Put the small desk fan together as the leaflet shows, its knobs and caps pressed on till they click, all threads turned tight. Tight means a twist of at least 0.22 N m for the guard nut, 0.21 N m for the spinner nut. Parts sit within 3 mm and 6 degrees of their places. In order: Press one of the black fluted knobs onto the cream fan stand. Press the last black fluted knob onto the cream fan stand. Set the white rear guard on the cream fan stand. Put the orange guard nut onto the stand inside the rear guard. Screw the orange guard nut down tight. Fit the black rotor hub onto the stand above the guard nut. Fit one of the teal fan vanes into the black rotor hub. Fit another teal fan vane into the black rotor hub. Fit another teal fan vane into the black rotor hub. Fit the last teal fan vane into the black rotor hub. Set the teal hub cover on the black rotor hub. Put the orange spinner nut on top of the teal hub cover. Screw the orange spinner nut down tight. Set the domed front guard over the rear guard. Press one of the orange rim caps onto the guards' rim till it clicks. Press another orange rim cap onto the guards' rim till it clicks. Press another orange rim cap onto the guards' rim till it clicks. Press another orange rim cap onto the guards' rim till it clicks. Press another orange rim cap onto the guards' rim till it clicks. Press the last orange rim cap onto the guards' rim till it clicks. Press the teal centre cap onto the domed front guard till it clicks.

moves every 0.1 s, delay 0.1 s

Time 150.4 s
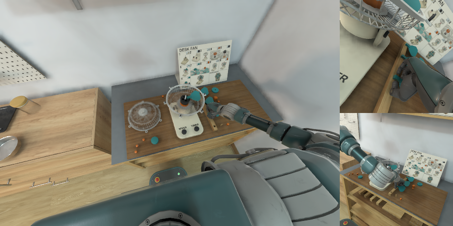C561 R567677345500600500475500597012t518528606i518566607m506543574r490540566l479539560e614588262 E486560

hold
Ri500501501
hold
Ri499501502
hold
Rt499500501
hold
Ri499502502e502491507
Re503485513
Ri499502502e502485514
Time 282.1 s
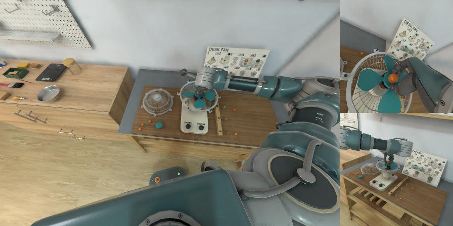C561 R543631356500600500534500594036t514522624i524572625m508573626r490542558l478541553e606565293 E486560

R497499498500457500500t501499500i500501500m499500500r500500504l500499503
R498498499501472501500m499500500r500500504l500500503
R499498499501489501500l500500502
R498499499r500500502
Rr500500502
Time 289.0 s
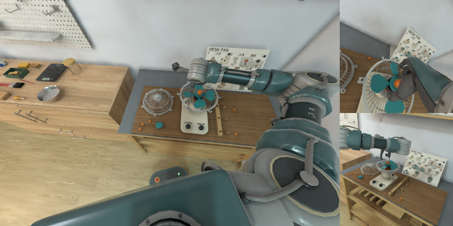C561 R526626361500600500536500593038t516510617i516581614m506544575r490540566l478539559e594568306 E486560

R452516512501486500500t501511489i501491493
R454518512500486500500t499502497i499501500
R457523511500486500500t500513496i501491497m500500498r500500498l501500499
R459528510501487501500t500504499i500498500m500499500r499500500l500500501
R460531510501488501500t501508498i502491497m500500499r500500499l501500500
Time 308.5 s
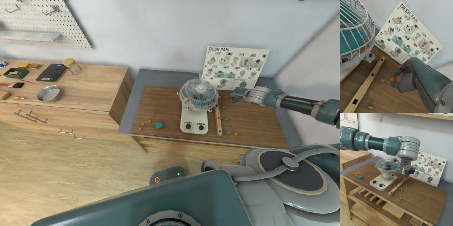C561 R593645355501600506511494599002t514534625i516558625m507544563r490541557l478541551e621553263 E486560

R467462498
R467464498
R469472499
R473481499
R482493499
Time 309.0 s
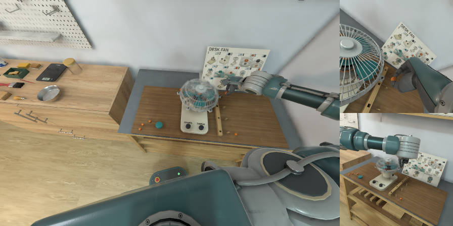C561 R577627354501600506511494599002t514534625i516558625m507545562r490542556l478541551e621553263 E486560

R491502499
R496506499500500501500
R499505499
R499504499
R499503498
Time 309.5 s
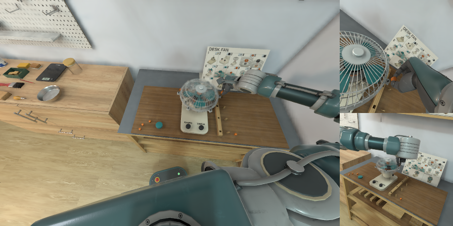C561 R574628354500600506511494599002t514534625i516558625m507545562r490542556l478541551e621554265 E486560

R499502498t503515495r500501499
hold
hold
R499500499
hold
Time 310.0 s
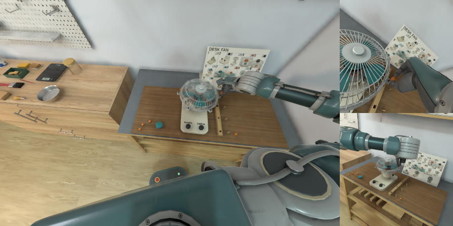C561 R574629354500600506511494599002t515534625i516558625m507545562r490543556l478541551e621554265 E486560

hold
hold
R498503499
R496506500
R496508500
R498508500
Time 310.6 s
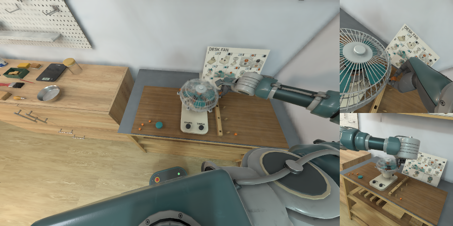C561 R573631355500600506511494599002t515534625i516558625m507545562r490543556l478541551e620555267 E486560

R500507499
R500506498
hold
hold
hold
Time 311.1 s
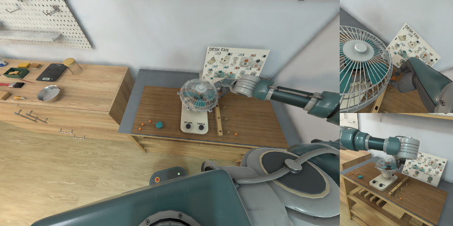C561 R573633355500600506511494599002t516535624i516558625m507545562r490543556l478541551e621556268 E486560

Rt501513496
hold
hold
R499499498
R499494498
R499492499
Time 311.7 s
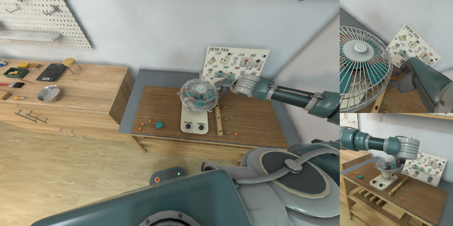C561 R573632354500600506511494599002t515535625i516558625m507545562r490543556l478541551e620556267 E486560

R499491499
R499494498
hold
R499498499
hold
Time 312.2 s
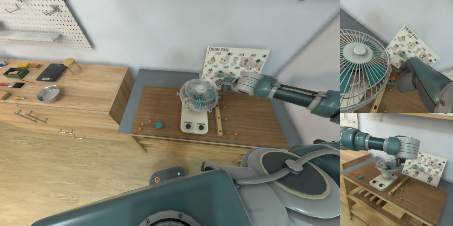C561 R573630354500600506511494599002t515535625i516558625m507545562r490543556l478541551e621555266 E486560

hold
hold
R499504498
R499508497
R499509498
R499508498
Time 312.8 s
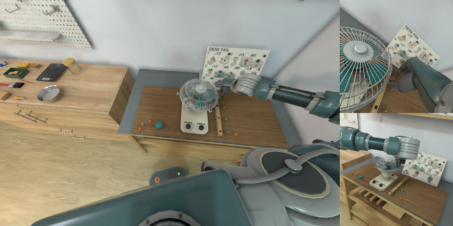C561 R573632354500600506511494599002t515535625i516558625m507545562r490543556l478541551e620556267 E486560

hold
hold
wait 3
R499500499t500507498i501493498
R499501499t500501500i500499500
Rt500499500i500501500
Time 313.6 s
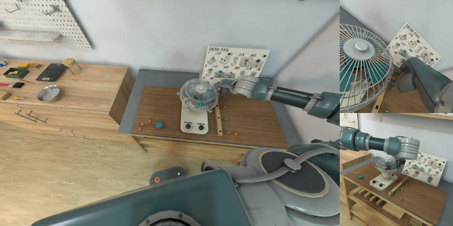C561 R573634354500600506511494599003t515534625i516559626m507545562r490543556l478541551e620556267 E486560

Rt500499500i500502500
R499496499t500498500i500502500
R498492499499500500500t500498500i499503500
R499491499498500500500t500495499i499504499m500499504r500499504l500500502
R499493499497500500500t500497499l500499503
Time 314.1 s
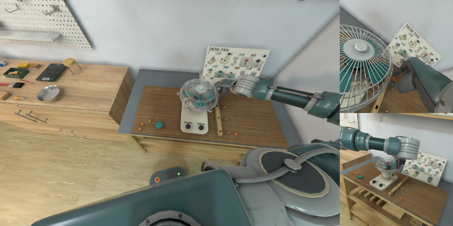C561 R572632354500600505511495599007t515531625i515562626m507545562r490543556l478541551e620556267 E486560

R499494500497500500500i500502500m499499508r500498507l501498506
R498495500497500500500m499500504
Rr500500504l500500503
Rm500500502r500500502l500500502
Rr500500502l500500502
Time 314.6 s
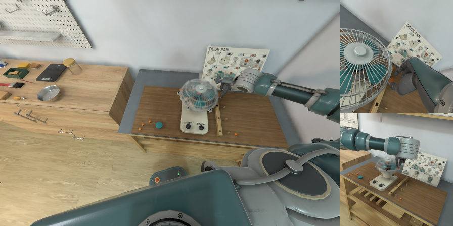C561 R572630354500600500511500599011t515529624i515565626m506544569r490541564l478540557e620556267 E486560

Rm500500502
Rt500502501i500496500m500500504r500499502l500499502
Rt500504501i500494500
Rt500504500
Rt500506500i501494500
Rt500506500i501494500
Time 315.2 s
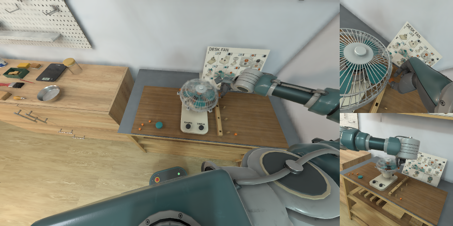C561 R572630354500600500511500599003t515533625i516559626m506544574r490540566l478539560e620556268 E486560

Rt500505500i501494500
Rt500506500i501494500
Rt500506499i500495499
hold
R499502499t501506498i501493498m500500499r500500499l501501499
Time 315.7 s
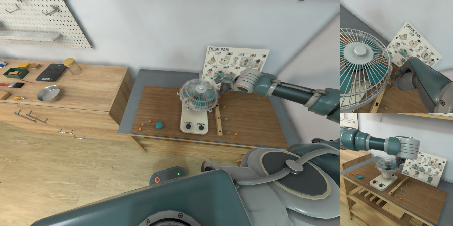C561 R572630354500600500511500599000t515539625i517551626m506544574r490540566l478539560e620556268 E486560

R499506499t500505499i500497499m500500498r500501498l501501498
R500507499
R500507498t501508498i501495498m500500498
R500507498t501507498i501496499r500500499l500500499
Rt500505499i500498500
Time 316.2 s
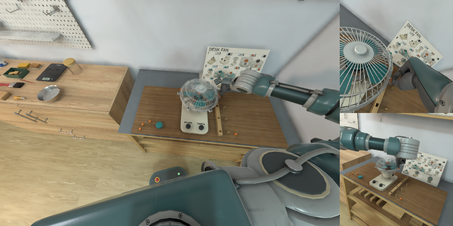C561 R573632355500600501511499599000t515539625i517550625m506544572r490541564l479540558e620556269 E486560

Rt501503499i500501500m500500501r500500501l500500501
Rt502520493i503481492m500500499r500500499l500500499
Rt502514495i503486494m500500497r500500497l500500498
Rt501510497i502490496
hold
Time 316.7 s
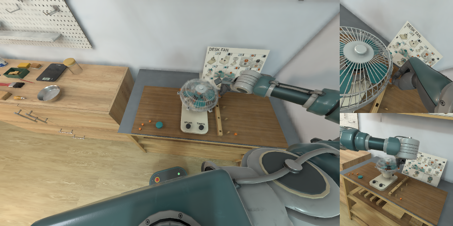C561 R573632355500600501511499599000t515540625i520549625m506544570r490540562l479540556e620556269 E486560

R499501499t501505498i498497499m500500501r500500501
R500497498t501496499i498506500m500500503r500500502l500500502
R500497499t501489499i497514500m500500505r499501504l500499504
Rt500489500i497516501
R498498498i498512499r500500502l500500502
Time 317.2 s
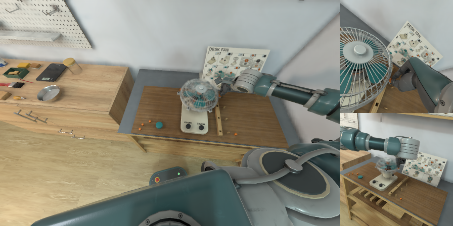C561 R573631354500600500511500599001t515534624i516557626m506544573r490541564l479539558e620556268 E486560

R498498498i499505499r500499501
R499500498501500500500
R500502498503500499500
R500504498504500499500
R499505498504500500500
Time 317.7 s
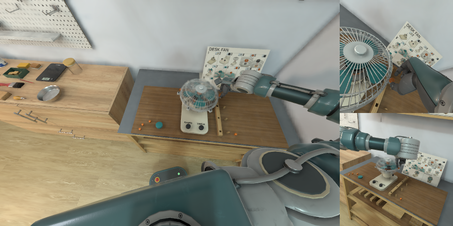C561 R573632354501600503511497599011t515528624i515565625m506544574r490540566l478539560e620556267 E486560

R499506498
R499507499501500500500
R499505499
hold
hold
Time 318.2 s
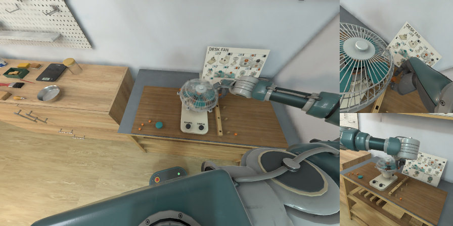C561 R573635354501600506511494599011t515528624i515565625m506544574r490540566l478539560e620556268 E486560

hold
Rt500506500i500496500
hold
hold
Rt500501500i500496500
Ri500496500
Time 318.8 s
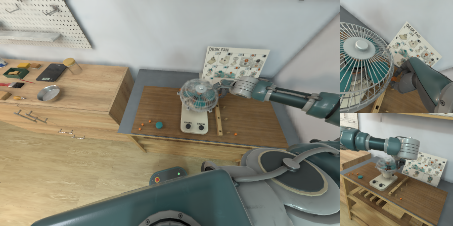C561 R573635354501600506511494599005t515532625i515561625m506544574r490540566l478539560e620556268 E486560

Ri500496500
Rt500504499i500498499
Rt501511497i501493497m500500499r500500499l501500499
Rt502517495i502488495m500500497r500500497l501500497
Rt502518494i503486495
R499498499m500500497r500500497
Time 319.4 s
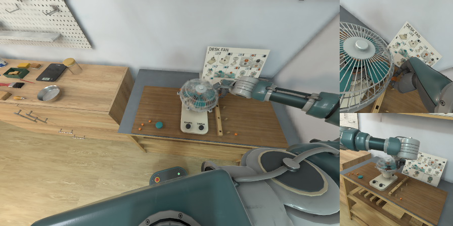C561 R573635354501600506511494599002t515534624i516558625m506544572r490540563l479539557e620556268 E486560

R499496500i502486495m500500497r500500497l501500498
R499495500t501515495m500500497l501501498
Rm500500497r500500497l501501498
Rm500500497r500501497l500500498
hold
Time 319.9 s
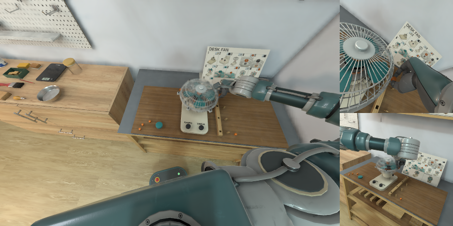C561 R573635354501600505511495599002t515534625i516557625m507544568r490540560l479540554e620556267 E486560

Rt501516494i502487495m500500497r500501497l500500498
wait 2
Rt501509498i501493498
Rt500501500i500501500m500500501r500500501l500500501
Rt500499500
Rt500499500i500502500
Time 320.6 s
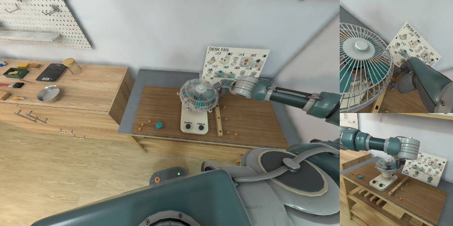C561 R573634354501600506511494599005t515531625i516558625m507544565r490541557l478540553e620556267 E486560

Rt500499500i499502500
Rt500499500i499503500
Rt500493499i499508500m500499503r500500502l500500502
Rt500494499m500498504r500500504
Rt501496499i500506500m500499504r500499503
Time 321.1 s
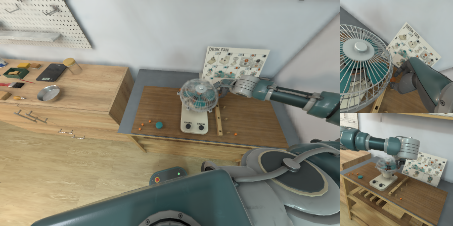C561 R573634355501600506511494599012t515527625i515564625m507544567r490541559l478540554e620556267 E486560

Rt500499500m500499504r500500502l500500502
Rr500500502
Rm500500502r500500502
R499498499t500501500m500501502r500500502l500500502
R499496499r500500502
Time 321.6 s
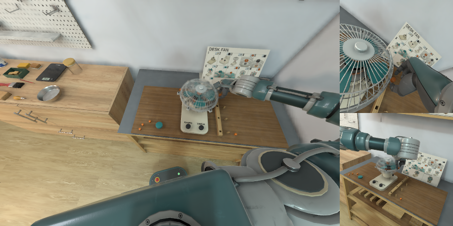C561 R573633354501600506511494599016t515525624i515568625m507543573r490540564l478540557e620556267 E486560

R499492499r500500502
R499489498m499501501r500500502l501500501
R500485496l501499502
R503481492l501500501
R510489483l500499501
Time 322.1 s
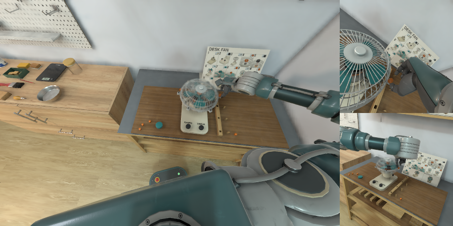C561 R574626352501600506511494599016t515525624i515568625m506544574r490540566l479540559e621554264 E486560

R518506470e506487471
R523522463e506488468
R524530462
R522534464
R521537465
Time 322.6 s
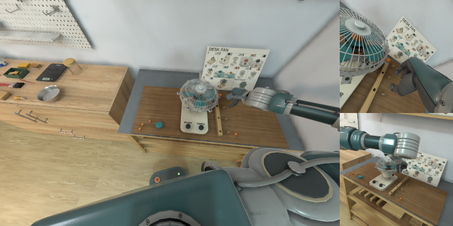C561 R585638336501600506511494599016t515525624i515568625m506544574r490540566l478539560e623547251 E486560

R522536466
R522536465
R521535465
R521535466500499499500
R519532469
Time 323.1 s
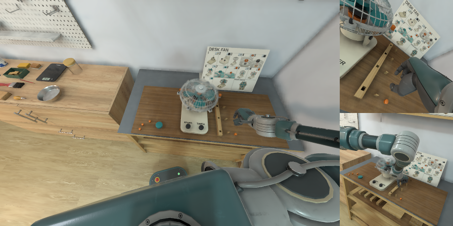C561 R598660317501600506511494599016t515525624i515568625m506544574r490540566l478539560e623548246 E486560

R516527473
R512520480e500506502
R508514486e500502506
R503508492
hold
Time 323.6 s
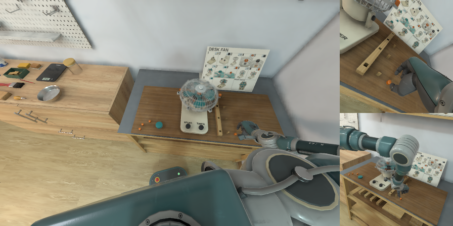C561 R604668309501600506511494599016t515525624i515568625m506544574r490540566l478539560e623550246 E486560

hold
R499499500
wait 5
R500499502
hold
hold
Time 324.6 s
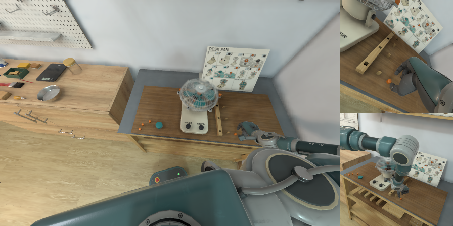C561 R604668309501600506511494599016t515525624i515568625m506544574r490540566l478539560e624551246 E486560

hold
R500507502e500503511
R502515504e499507522
R503519504e498509527
R502519502e497509526
